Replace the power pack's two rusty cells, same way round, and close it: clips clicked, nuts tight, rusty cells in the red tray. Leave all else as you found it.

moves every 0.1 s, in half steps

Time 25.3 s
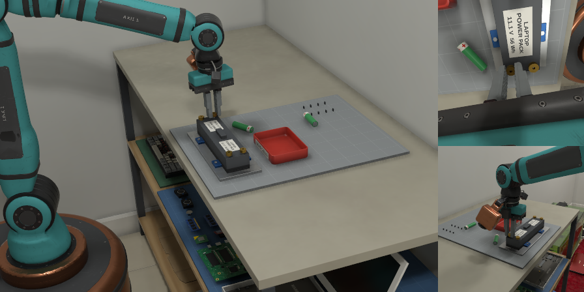C528 R482710697501600500409501458014

R497498500500354500500
R497498500500358500500
R497498500500392500500
R498498501500434500500
hold
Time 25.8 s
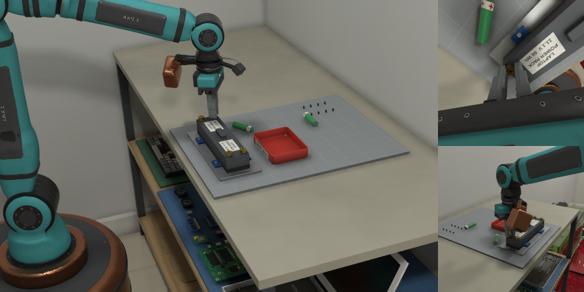C528 R482710696500600500483500402014

hold
hold
hold
R498498501500546500510
R498498501500590500508
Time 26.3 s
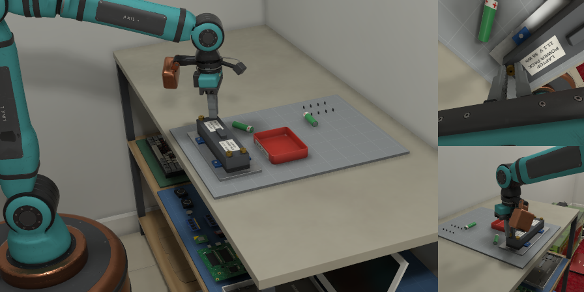C528 R482710696500600500483500402018

R498498501500628500500
R497498500500640500500
R497496500500644500500
R497496500500644500500
R499498498500644500500
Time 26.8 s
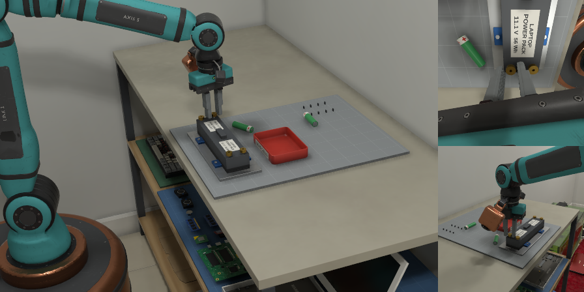C528 R482710697500600500410500455022

R499498498500644500500
R499498498500646500500
R498498501500646500500
R498498501500646500500
R498498501499644498500
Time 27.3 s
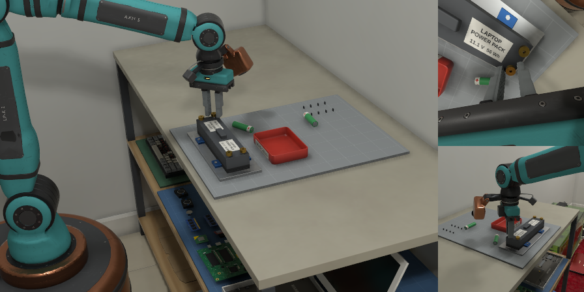C528 R482710697499600500410499543022

R497498500499644498500
R497498500499644498500
R497498500500644500500
R498498501500644500500
R498498501500644500500
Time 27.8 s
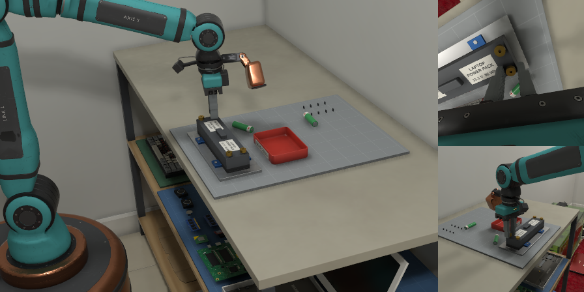C528 R482710697500600501499499600022

R498498501497644500500
R499498498498646501500
R499498498498630501478
R499496498500556500500
R498496501500466500500
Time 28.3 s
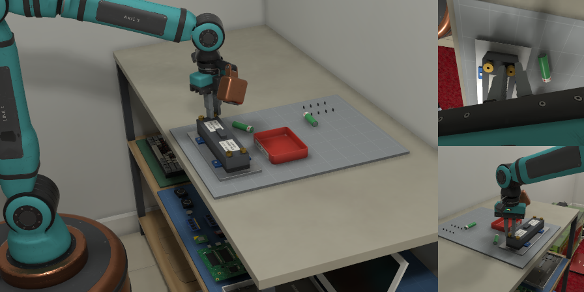C528 R482710697500600501578500563014

R498496501499396498500
R498496501500364500500
R498496501500356500500
R498496501502354499500
R498496501502354499500
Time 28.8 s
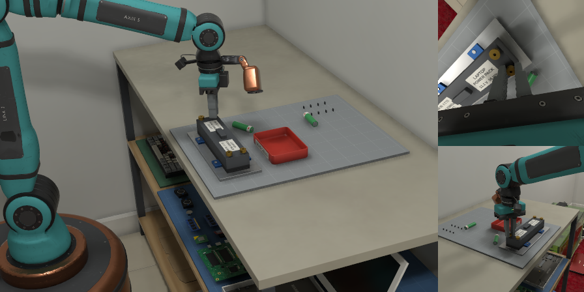C528 R482710696500600500505500600014

R498494501502354499500
R498494501502354499500
R498494501502354499500
R498494501502354499500
R498494501502354499500
